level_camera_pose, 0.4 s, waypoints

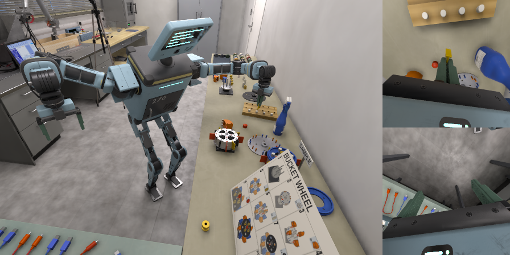R -482 468 630, 0 100 0, 77 0 64, 110. L 450 564 1105, 1 100 0, 80 -1 -60, 3. Base. Camera 708, 2 57 82, 100 -3 0
R379617407500600500577500564110 L613641526501600500580499440003 B500500500

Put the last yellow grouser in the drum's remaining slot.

L584641500501600499567499425000
